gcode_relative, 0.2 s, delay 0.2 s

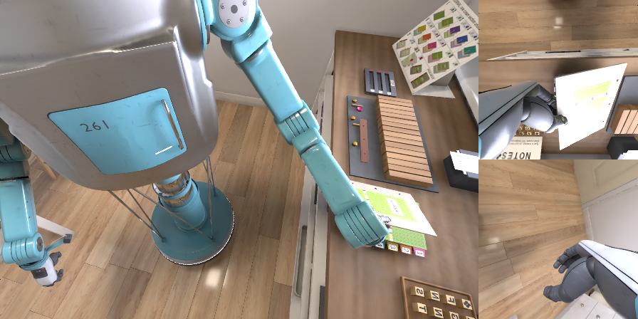R 145 -444 619, -51 -21 -84, 86 -24 -46, 40, tips 15 19 125, 21 74 125, 4 75 126. L 438 518 899, -4 96 -28, -23 27 94, 0, tips 15 -40 124, 22 -53 125, 5 -52 126. Base. Camera 475 108 1464, -51 19 -84, 35 94 0

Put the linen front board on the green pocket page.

T1 G91 G1 X0.0 Y0.0 Z0.0 A0.0 B0.0 C0.0 S40.5
T2 G91 G1 X14.2 Y-6.1 Z-19.5 A2.2 B3.8 C-0.4 S0.0
